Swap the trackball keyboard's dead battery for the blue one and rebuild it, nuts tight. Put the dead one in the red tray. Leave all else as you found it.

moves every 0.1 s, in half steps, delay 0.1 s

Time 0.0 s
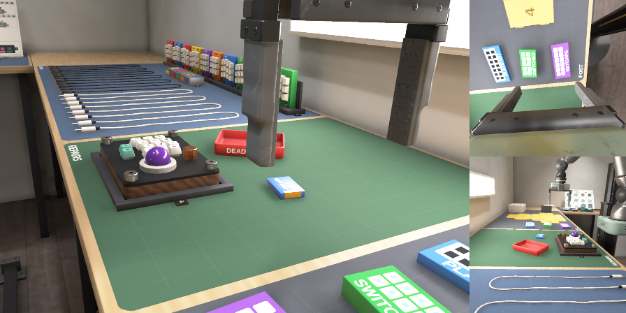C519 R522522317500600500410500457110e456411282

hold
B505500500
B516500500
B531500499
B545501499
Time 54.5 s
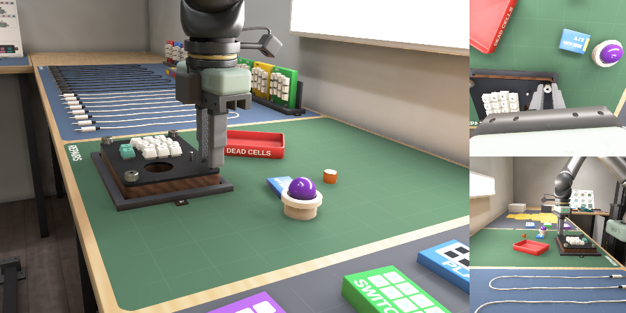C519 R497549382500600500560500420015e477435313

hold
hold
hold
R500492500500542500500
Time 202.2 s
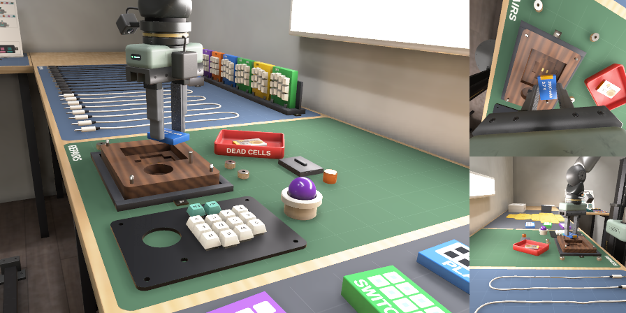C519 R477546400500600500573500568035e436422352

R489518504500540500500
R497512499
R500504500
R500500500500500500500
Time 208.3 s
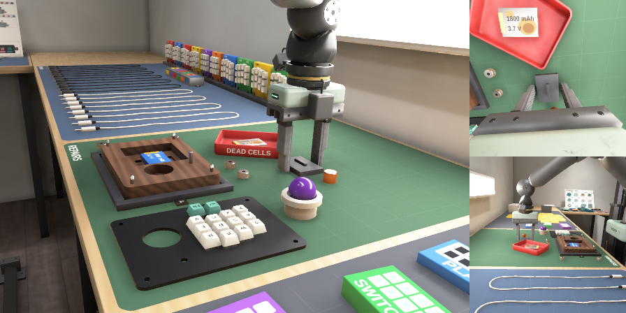C519 R531558404500600500589500545043e468451361

R500500500500500500490
R500500500500500500490
R500494500500500500490
R500480500
R497464499
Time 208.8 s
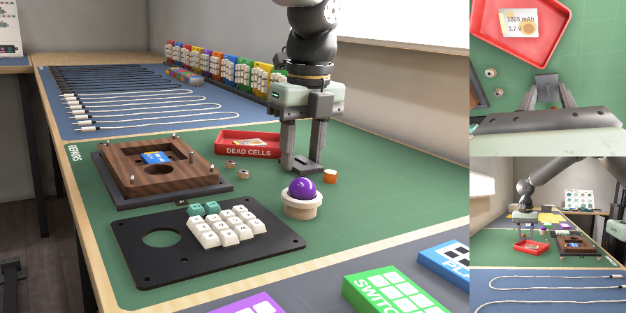C519 R531556404500600500589500545043e467450360

R495452498
R481454499
R460466497
R436478497
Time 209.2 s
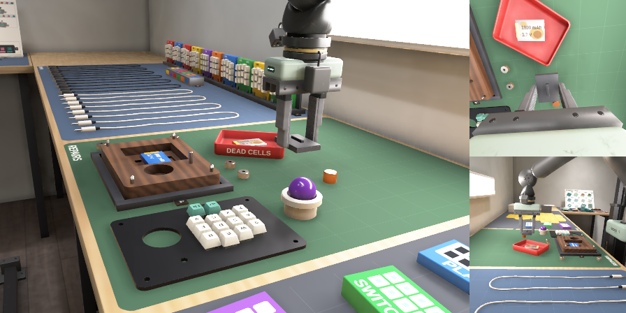C519 R526547404500600500589500545043e462443358

R412490494
R398498493
R394500495e447452486
R392500496
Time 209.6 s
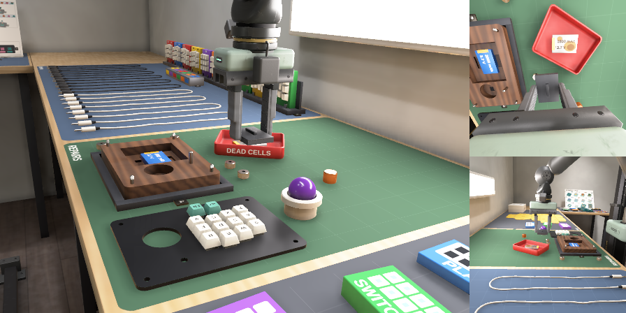C519 R505545402500600500590500545043e450432356

R393500493
R394500495
R400502494
R419508495
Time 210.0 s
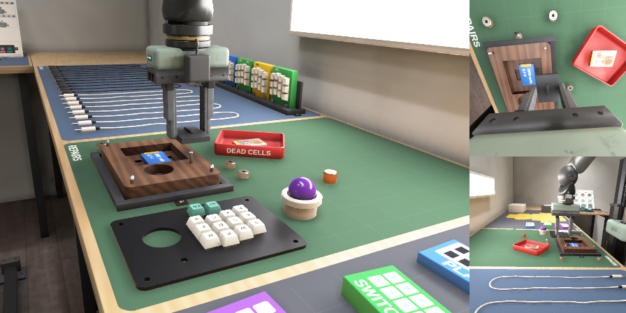C519 R482546401500600500590500544043e437424353

R448516497
R475520500
R489518501
R498512501
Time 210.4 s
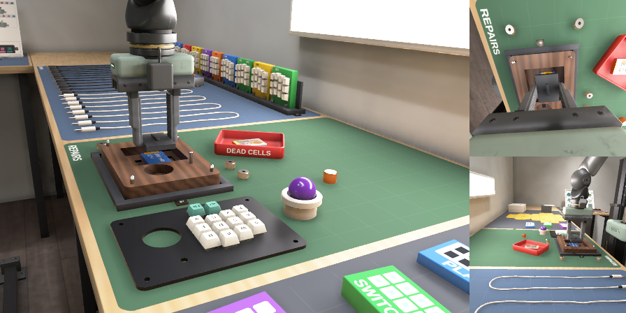C519 R474549401500600500590500544043e434424355

hold
hold
hold
R503504498501500506500
R505510497502500512500
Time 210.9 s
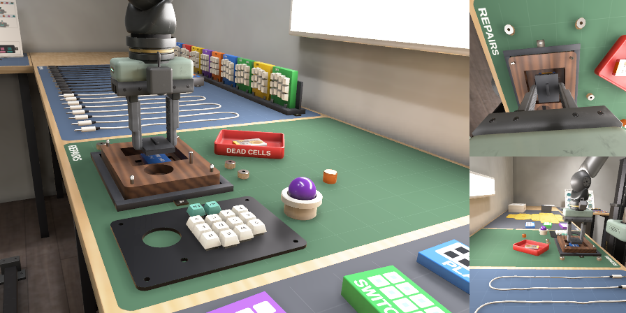C519 R474550401499600500590501545043e436424355

R503514498504500511500
R500512500504500507500
R500512500
R500512500
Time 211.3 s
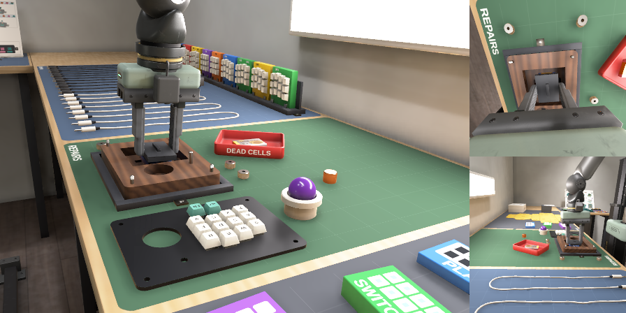C519 R475553400492600502589506544043e440426355

R497506502
R493502504499498498500
R495506503497498490500
R498508501496500484500
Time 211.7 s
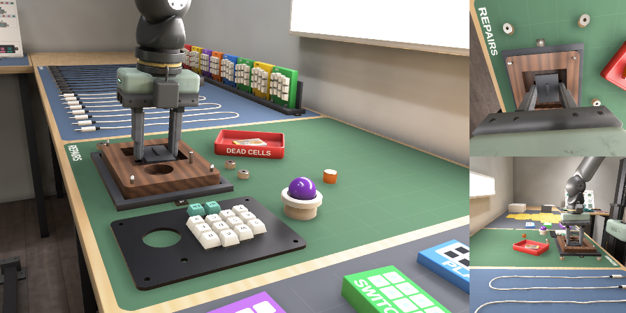C519 R474554401494600502589505545043e438426356

R500514500
R502520499e507510508
R502528499e516514507
R502532499500500500500e513514511
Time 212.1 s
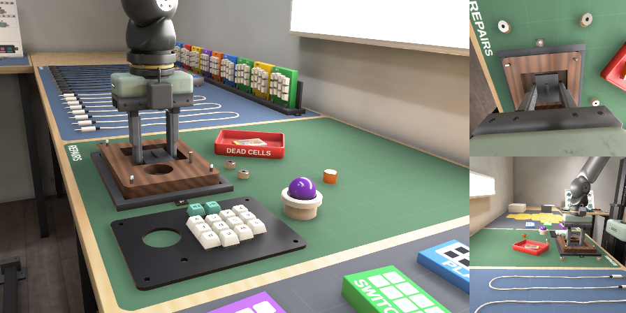C519 R474555401500600500589500545043e437427358

R502522499e508510507
R502512499
R502506499
R502502499
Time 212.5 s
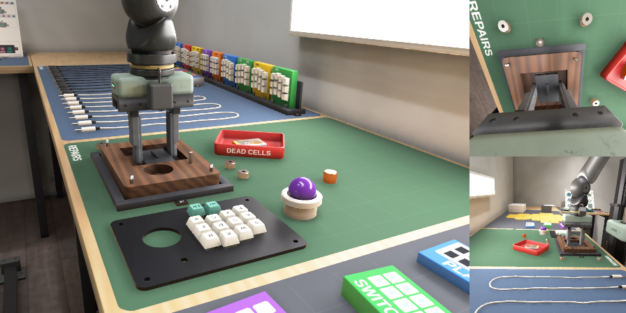C519 R474555401500600500589500545043e437427357

R502500499
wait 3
R502500499500500500510
hold
hold
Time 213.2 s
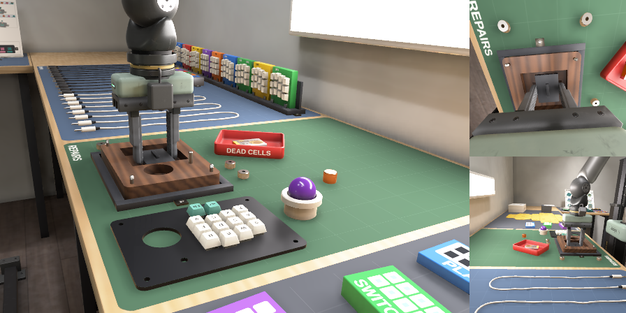C519 R474555400500600500589500545053e437426357

hold
R498498501
R498486501
R500472500
R500468500
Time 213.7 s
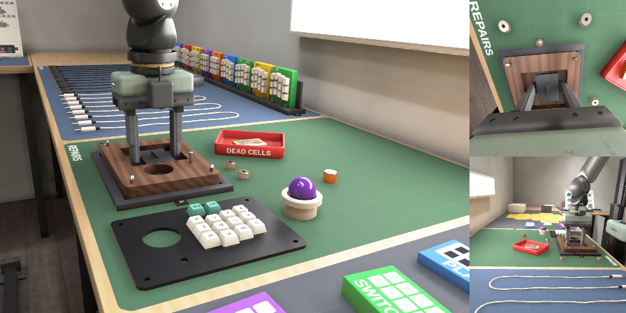C519 R474553401500600500589500545053e436425355

R501468497
R507472487
R516478471
R532486446
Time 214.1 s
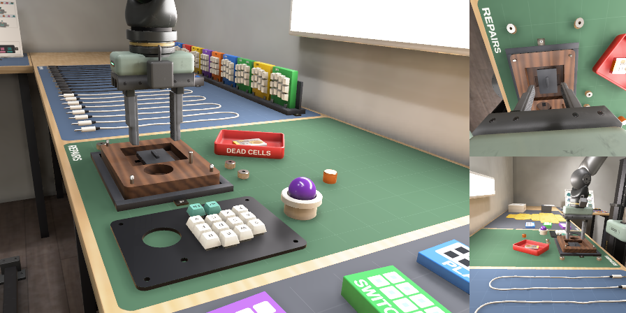C519 R475546399500600500589500545053e434421351

R547492424
R552494412
R552494409
R553496406e527488458
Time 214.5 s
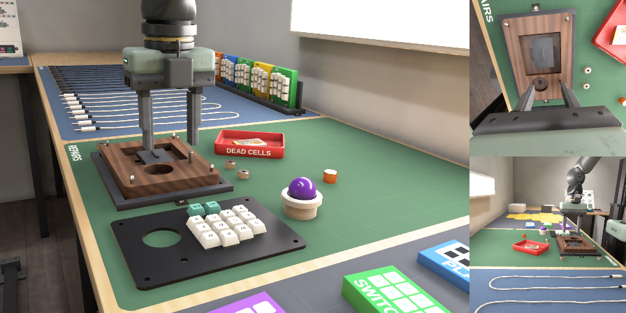C519 R485544381500600501589500545053e438418342

R554496408e527490458
R552496409e524494461
R548496414e520496466
R539496430e518498474
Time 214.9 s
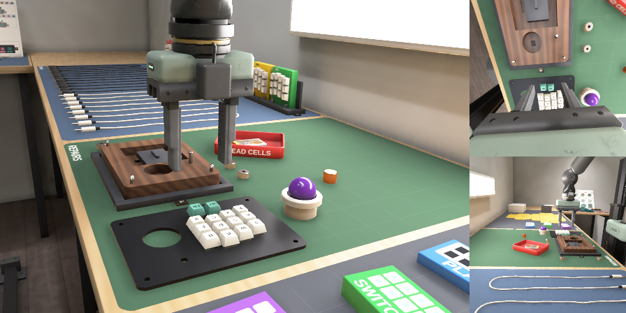C519 R497543361500600501589500545053e444417333

R528496452e513498482
R514498476
R505500493
hold
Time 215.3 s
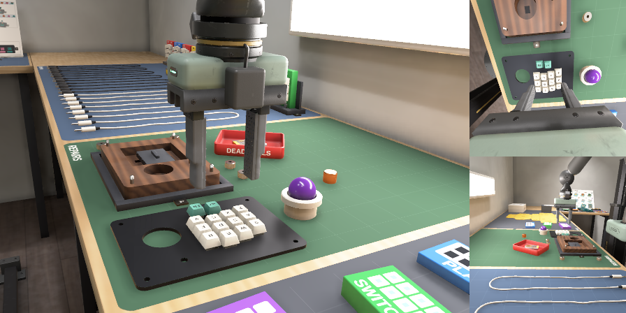C519 R502543352500600501589500545053e446416331

hold
R498500501500500500534
hold
hold
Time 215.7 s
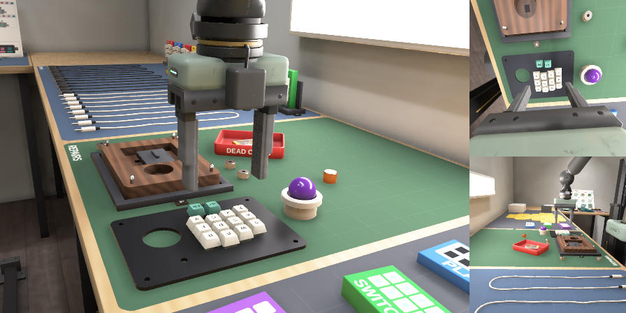C519 R502543352500600500589500545087e446416331

hold
R500502500
R502514499
R502530499
R502540499
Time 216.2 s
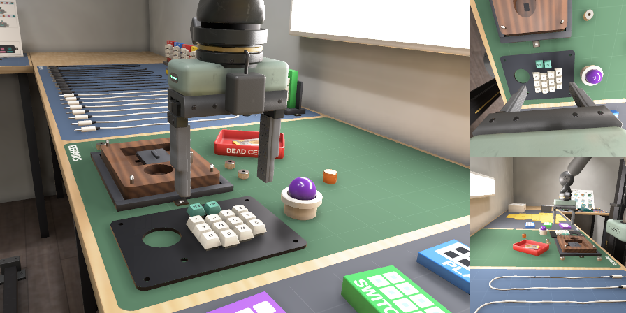C519 R503546352500600500589500545087e448418332

R499542498
R499538498
R500532500
R500524500
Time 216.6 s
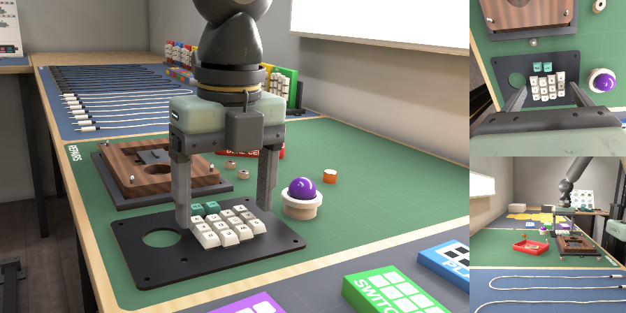C519 R502555351500600500589500545087e453422335

R500514500
R500508500
R500502500
hold
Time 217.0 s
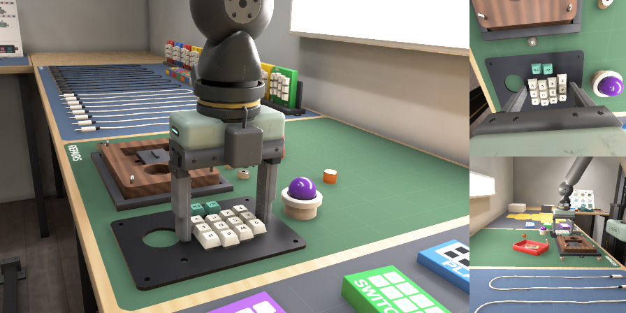C519 R503557351500600500589500545087e455423336

hold
R500500500500500500460
R500500500500500500460
R500500500500500500460
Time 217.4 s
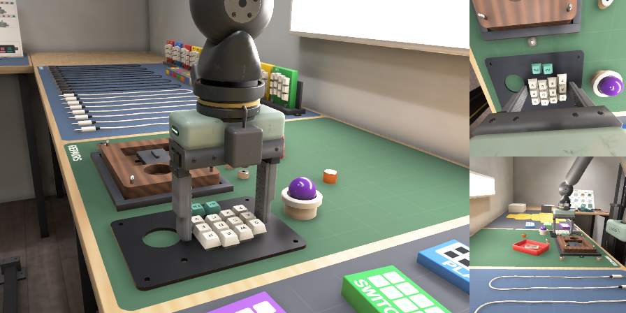C519 R502557351500600500589500545075e455423336

R500500500500500500490
R500500500500500500490
R500492500500500500490
R500482500
R500470500
R499458503500496500500
